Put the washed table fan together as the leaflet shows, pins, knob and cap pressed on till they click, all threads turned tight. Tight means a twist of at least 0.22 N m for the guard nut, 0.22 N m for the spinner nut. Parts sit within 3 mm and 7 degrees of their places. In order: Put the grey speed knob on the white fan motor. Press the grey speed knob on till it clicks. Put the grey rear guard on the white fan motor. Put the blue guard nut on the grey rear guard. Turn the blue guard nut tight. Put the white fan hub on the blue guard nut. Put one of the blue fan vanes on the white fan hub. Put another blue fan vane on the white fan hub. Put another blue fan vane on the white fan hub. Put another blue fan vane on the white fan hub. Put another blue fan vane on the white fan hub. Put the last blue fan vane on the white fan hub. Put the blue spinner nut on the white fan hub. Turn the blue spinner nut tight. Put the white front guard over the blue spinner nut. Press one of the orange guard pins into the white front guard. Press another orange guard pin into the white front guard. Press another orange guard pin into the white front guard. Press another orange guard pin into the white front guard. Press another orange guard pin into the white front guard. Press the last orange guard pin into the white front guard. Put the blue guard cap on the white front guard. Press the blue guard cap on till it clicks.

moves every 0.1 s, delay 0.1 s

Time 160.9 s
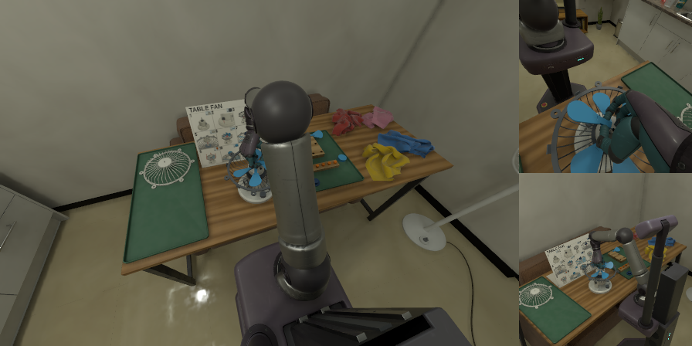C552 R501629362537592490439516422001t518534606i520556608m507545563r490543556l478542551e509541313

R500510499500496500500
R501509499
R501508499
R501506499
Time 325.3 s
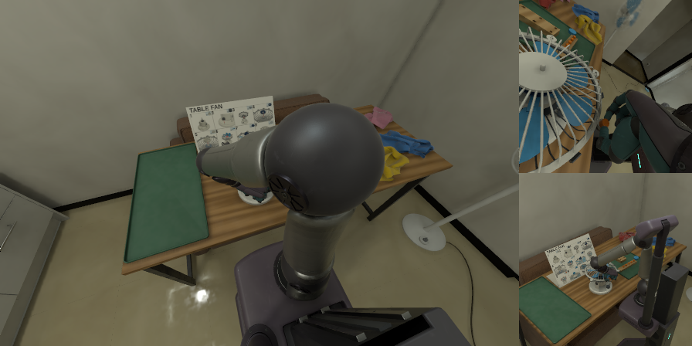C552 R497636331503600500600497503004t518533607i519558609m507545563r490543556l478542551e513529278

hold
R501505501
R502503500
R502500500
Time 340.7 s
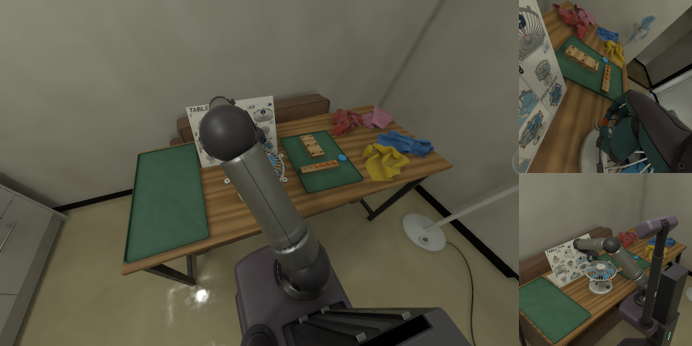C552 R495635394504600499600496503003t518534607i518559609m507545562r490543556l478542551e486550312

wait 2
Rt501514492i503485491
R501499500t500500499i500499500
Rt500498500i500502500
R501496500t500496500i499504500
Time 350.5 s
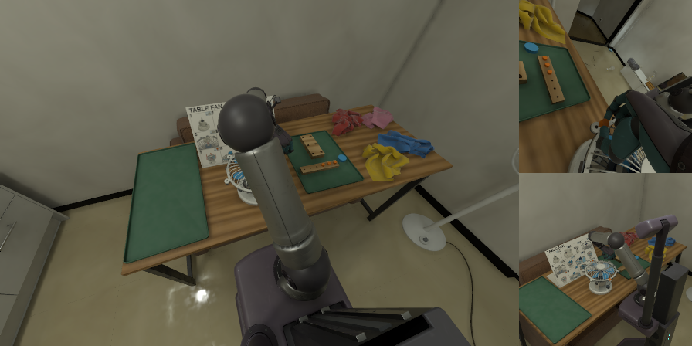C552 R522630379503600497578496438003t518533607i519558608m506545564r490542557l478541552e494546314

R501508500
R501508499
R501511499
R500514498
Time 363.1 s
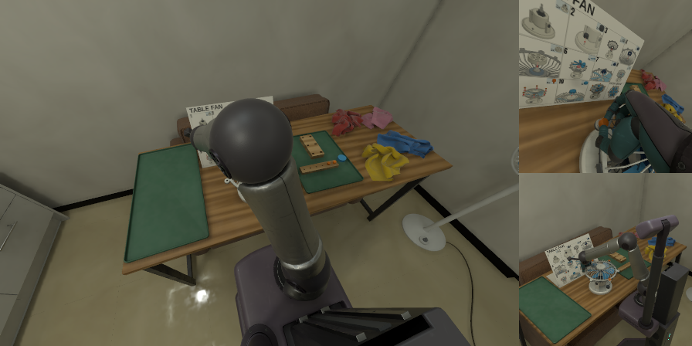C552 R469635379503600504546495588003t519534607i518558609m507545563r490543556l478542551e497535291

R503514499
R502509499
R501505500
R501501500
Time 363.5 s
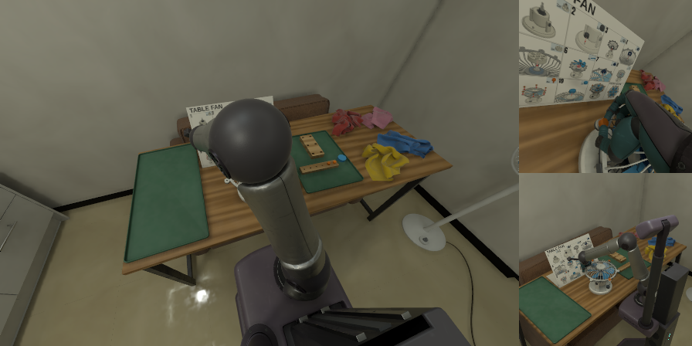C552 R469635379503600504546495588003t520534607i518558609m507545563r490543556l478542551e497535291

R501500500
hold
R501500500
hold
hold
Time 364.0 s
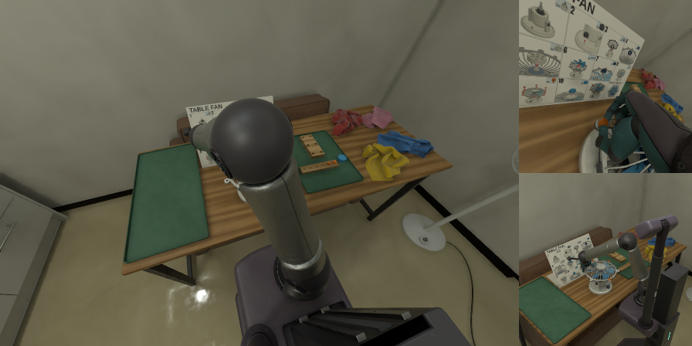C552 R469635379503600503547496588003t519534607i518558609m507545563r490543556l478542551e498535290

Rt501515492i503485491
R501499500t500500499i500499500
Rt500498500i500502500
R501496500t501495502i500505500
R503485500t499491501i499511499m500499503r500499502l500499501
R508473501500498501500t498490500i499509498m500499506r500500504l501497503
R522466503500493501500t498497499i499505499r500499504l501498505
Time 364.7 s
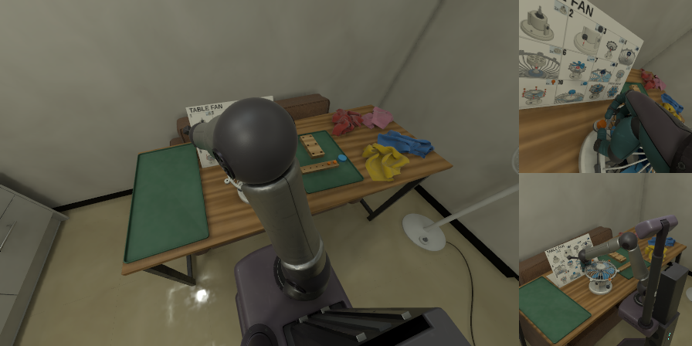C552 R469632379502600503547496588013t519527608i518566609m507544564r490543557l478541551e499534289

R538466505500487500500t499501498i500500499m500500506r500498506
R551475507500482500500m500500506r500498505l500500502
R556485508500479500500r499500503l500500502
R557495509500477500500r500500502
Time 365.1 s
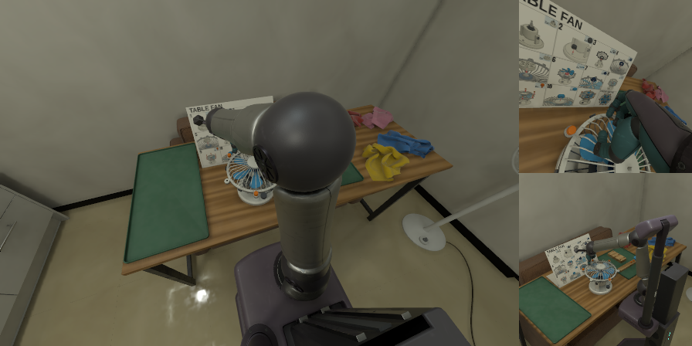C552 R482622381501600503532497595015t518525606i517568608m507543572r490541564l478539556e511530284

R555500508500477500500r500500502
R552503508500479500500l500500502
R548505507500481500500r500499501
R544506507501482500500m500500501
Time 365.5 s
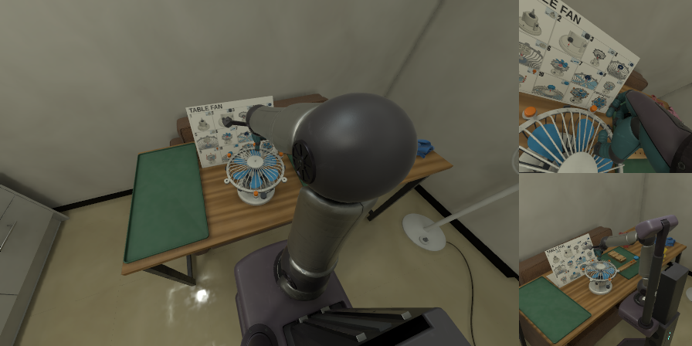C552 R500622384500600503506497600015t518526606i517568608m507544574r490541566l478539558e521528280

R542507507501483500500l501500501
R542508506501483500500
R542510506500483500500
R544511507500482500500
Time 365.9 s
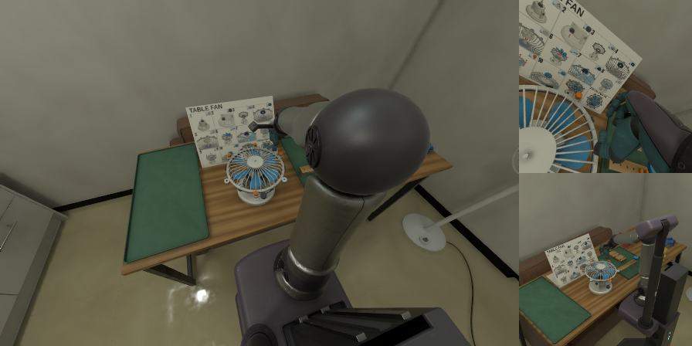C552 R515625387499600503486497599015t518526606i517568608m507544575r490540566l479539559e524528282

R547512508501480500500
R551514509501478500500
R555516509501477500500
R557519509501477500500
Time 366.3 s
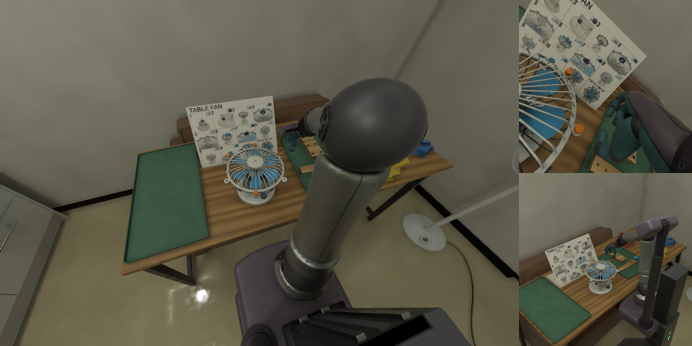C552 R532629390499600503463497593015t518526606i517568608m507544575r490540566l479539559e530530290

R558522509501477500500
R558524509501477500500
R558525509500477500500
R558527509500478500500
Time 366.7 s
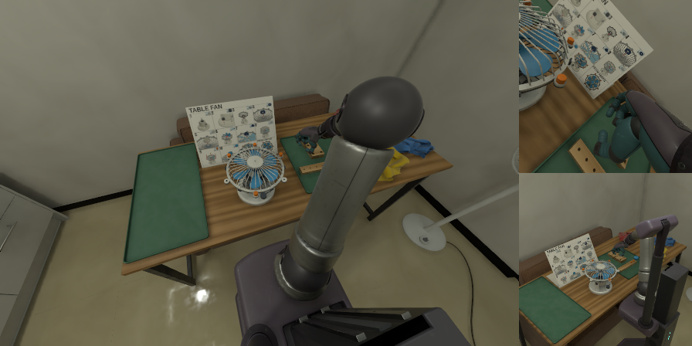C552 R554638394498600503436496576015t518526606i517568608m507544575r490540566l479539559e545538308

R557529508500479500500
R556532508500480500500
R554533508500482500500
R552536508500484500500
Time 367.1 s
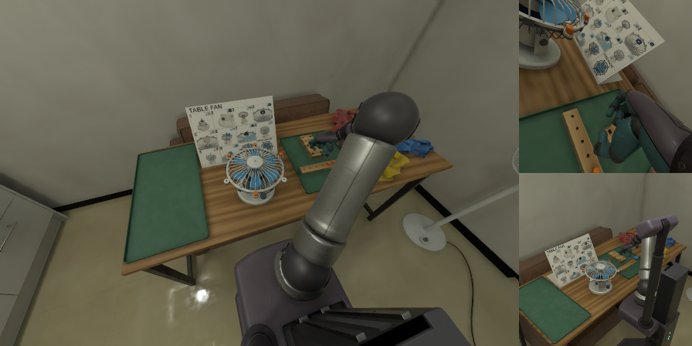C552 R572648396497600502420496560015t518526606i517568608m507544575r490540566l479539559e556547318

R546537507500487500500e533546527
R537534505500491500500e526541522
R525527503500494499500
R513516501
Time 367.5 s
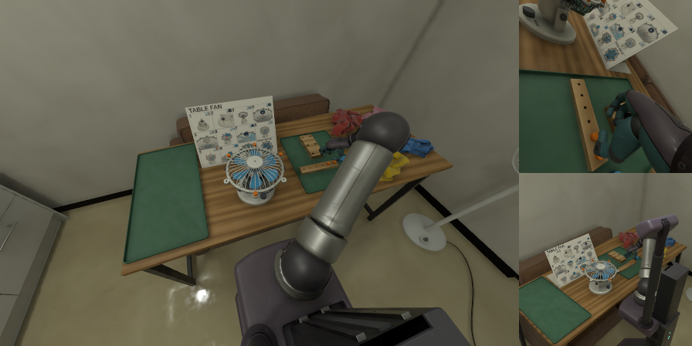C552 R587661399496600501412496548015t518526606i517568608m507544575r490540566l479539559e569563328

hold
R500500499501500500500
hold
hold
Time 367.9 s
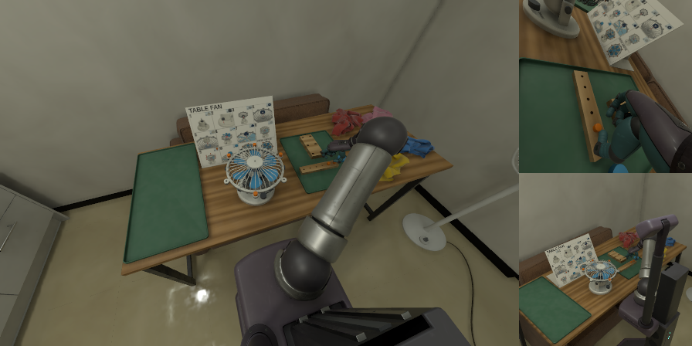C552 R589664399497600501411496546015t518526606i517568608m507544575r490540566l479539559e571568330

R500508500
R500517501
R500522501
R499519500
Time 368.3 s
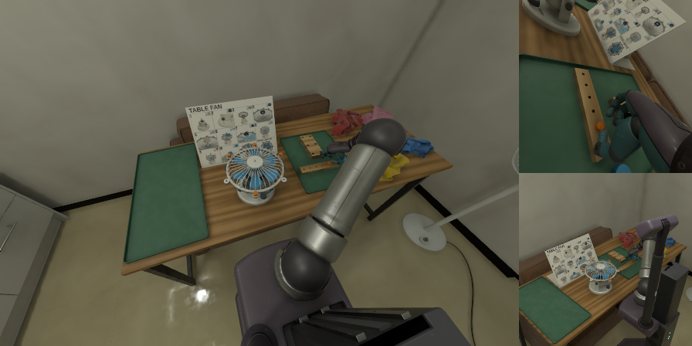C552 R590667400497600502411496546015t518526606i517568608m507544575r490540566l479539559e572569330

R499512499
hold
hold
hold
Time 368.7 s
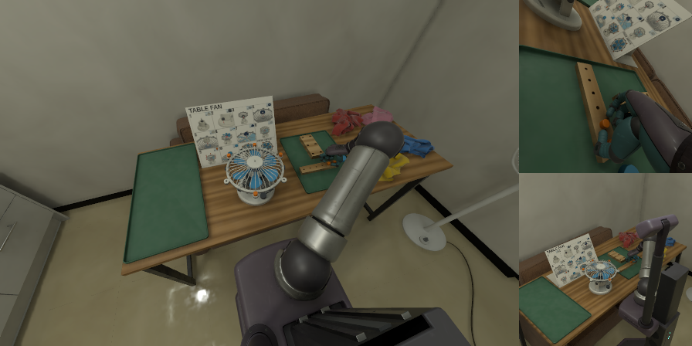C552 R589671400497600502411496546015t518526606i517568608m507544575r490540566l479539559e573572331

hold
hold
R499499498
R498499498
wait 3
Rt500505500i500495500
hold
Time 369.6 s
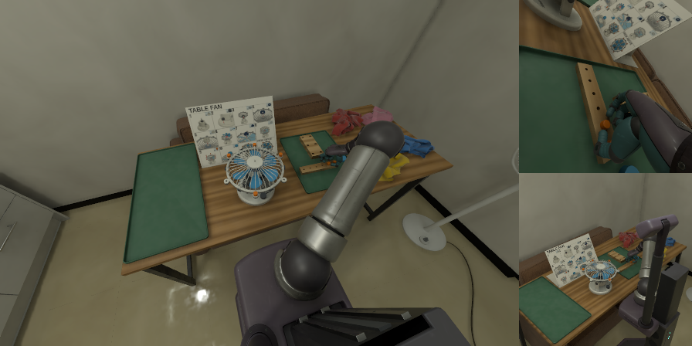C552 R589671400497600502411496546015t518526606i517568608m507544575r490540566l479539559e573572331

Ri501495500
Rt500502500i501495500
Ri501495500
Rt500502500i500495500
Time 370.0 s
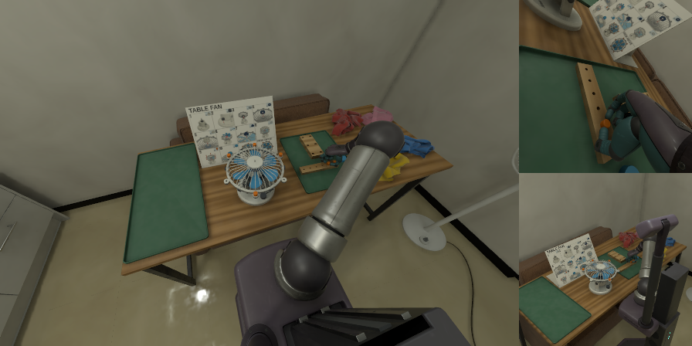C552 R589671400497600502411496546006t518531606i518561608m507544575r490540566l479539559e573572331

Rt500503500i500495500
Rt500501499i500499499
Rt501503498i501497497m500500497r500501498l500500499
Rt501506497i502494496r500500497l500500497
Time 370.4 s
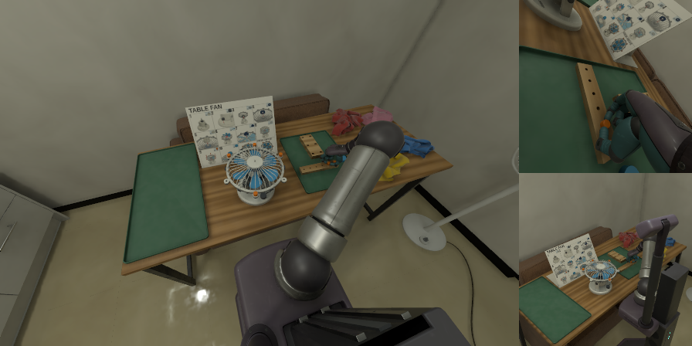C552 R589671400497600502411496546004t517531607i518558608m507544575r490540566l479539559e573572331

Rm500500497l501500497
Rt500507497i501492497m500500497r500500497
R499497499m500500497r500500497l501501498
R499490499i501491496m500500497l500500498
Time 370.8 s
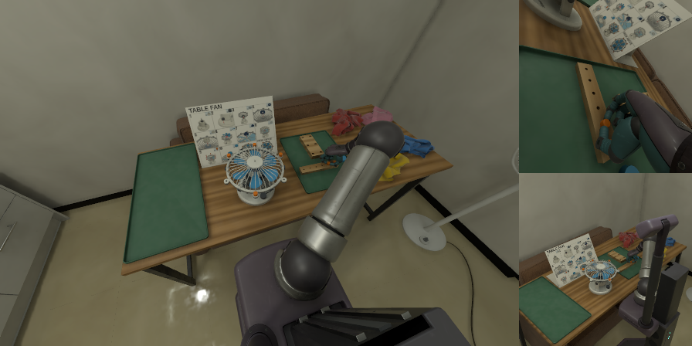C552 R589671400497600502411496546003t518533606i519559608m507544571r490540563l479539556e573572331

R498481498m500500497r500500497l500500498
R494470494500497500500m500500497l500500498
R487463489500493500500
R475460480500484500500m500500497r500501498l500501498
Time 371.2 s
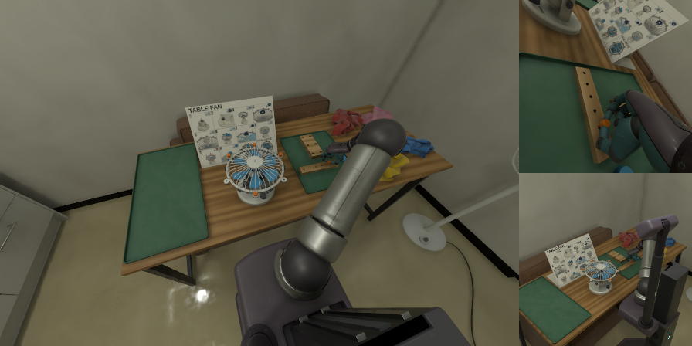C552 R588666399497600502411496545003t518533607i519559608m507544567r491540560l479539554e572569330

R464460472500476500500
R456462467500469500500
R454464464500466500500m500501498r499501498l500501499e473471487
R453467463499465500500
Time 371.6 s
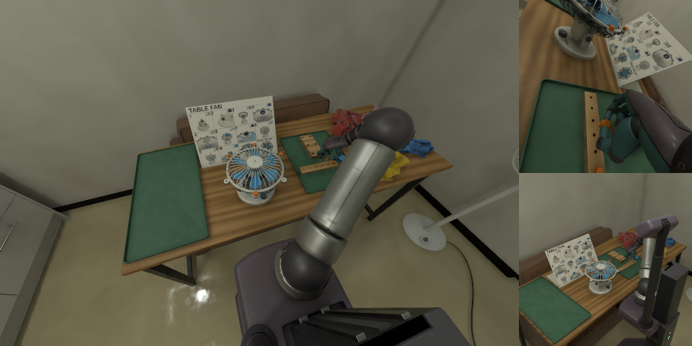C552 R578653391497600501403496522003t518533607i519559608m507544564r491541558l479540552e565558325

R452469462499465500500
R451470462499465500500r500502499l500501499
R451471461500464500500
R450473461500464501500
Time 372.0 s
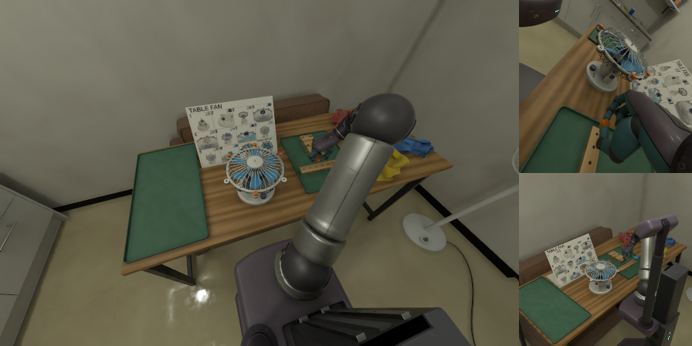C552 R561641378497600500402497480004t518533607i519559608m507545563r490542556l478541551e556548319

R449474461499464501500
R449476460499464500500
R449478460499465500500
R449482460499467500500
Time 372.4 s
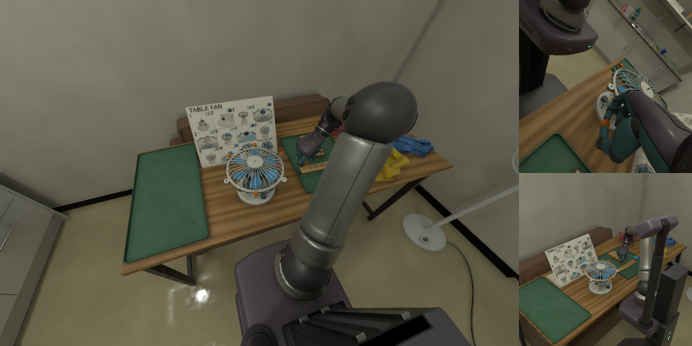C552 R544632365497600499420497441004t518533607i519559608m507545563r490543556l478542550e546540311

R452487462499470500500
R460494468500477500500
R470500475500485500500
R482502485500492501500
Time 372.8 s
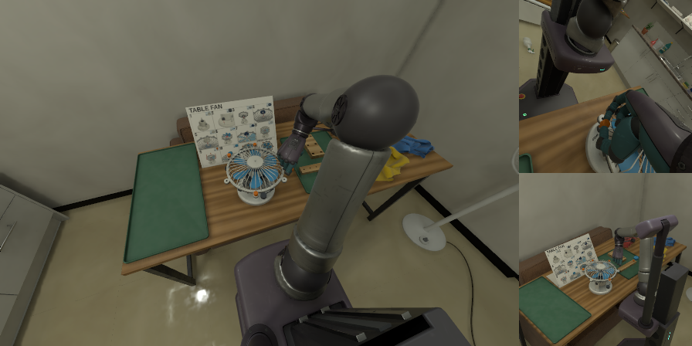C552 R527627352499600498447497416004t518533607i519559608m507545563r490543556l478542550e538534302

hold
hold
hold
R501500499
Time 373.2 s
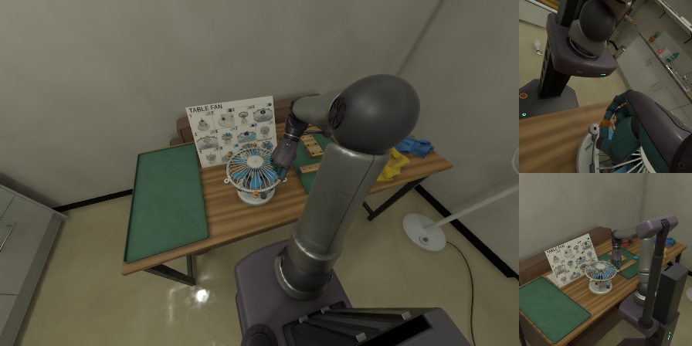C552 R522628348498600497453497412004t518533607i519559608m507545563r490543556l478542550e536533300

hold
hold
R501500499
hold
R501500499
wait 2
R501502499t502514492i502486491m500500501r500500501l501499501
R500505499t503522486i504479484m500500502
R500508499t504525483i505476481m500500501l500500501
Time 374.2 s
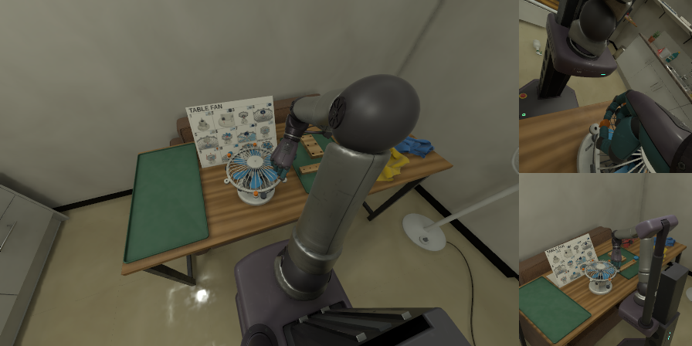C552 R523628348498600497453497412004t518533606i519559608m507545563r490543556l478542551e537533301

R500509499t503526482i505475480
R500508499i506475481m500500499
R500508499r500500499
R500508500l500500499
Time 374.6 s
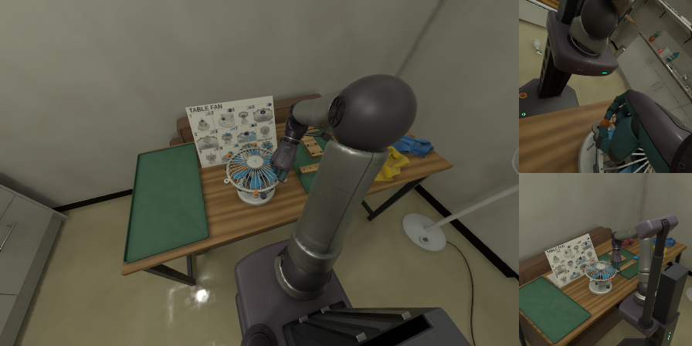C552 R523631348498600497453497412003t519533607i518559608m507545564r490543557l478542551e537534302

R501509499
R500511499
R500513499
R499513499
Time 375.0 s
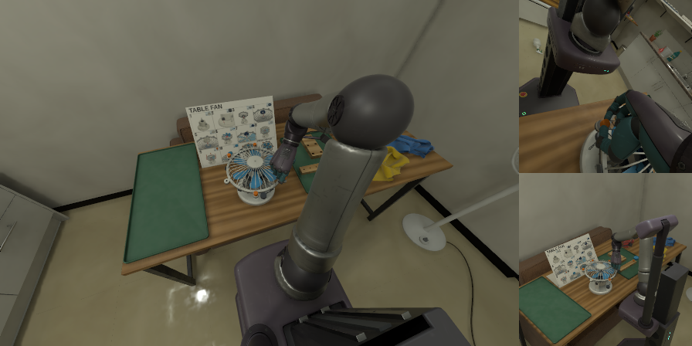C552 R523634349498600497453497412003t519534607i518559608m507545563r490543556l478542551e537535304

R498515500
R497517500
R497519501
R497519501
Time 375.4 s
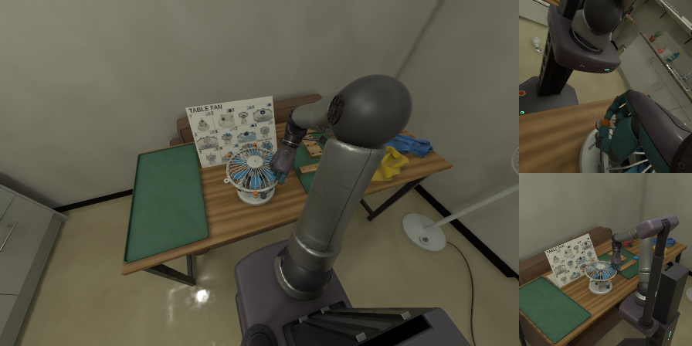C552 R522636349496600498453496412003t519534607i518559608m507545563r490543556l478542551e538535306

hold
R499514500
R500509500
R501505499
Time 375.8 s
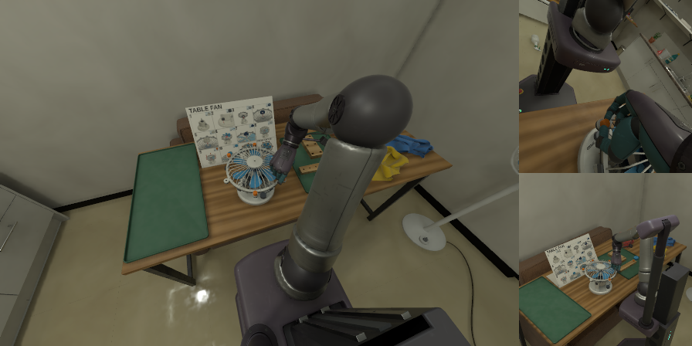C552 R522636350494600499453496412003t519534607i518559608m507545563r490543555l478542550e538535306

R501501499
R501500499
hold
hold
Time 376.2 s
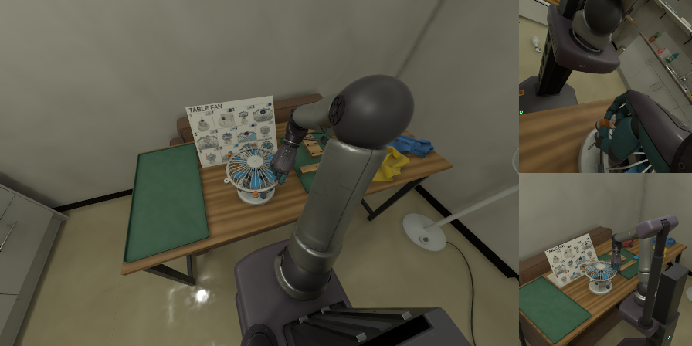C552 R522635349496600498453496412003t519533607i518558609m507545563r490543555l478542550e538535304

hold
R501500499t501515491i503485491
Rt500500499i500499500
R501499499t500498500i500502500
